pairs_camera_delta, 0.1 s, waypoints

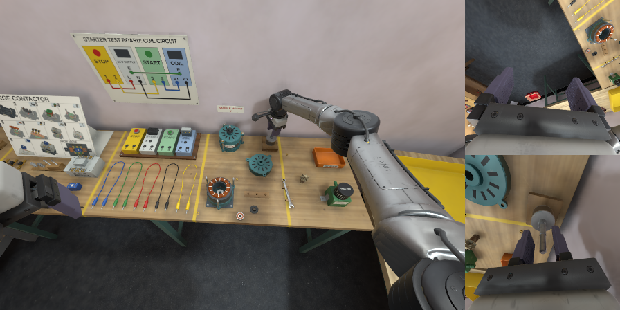R 197 -119 884, 0 59 81, -32 -77 56, 34. L -287 102 261, 0 59 81, 80 -49 35, 94. Base. Camera 764, 0 -59 -81

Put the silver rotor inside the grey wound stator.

R: position x=+1 y=+0 z=-1 rotation rx=+0.0 ry=+0.0 rz=+0.0 grip=-34 | L: position x=+0 y=+0 z=+0 | base forward=+0 left=+0 turn_left=+0.0
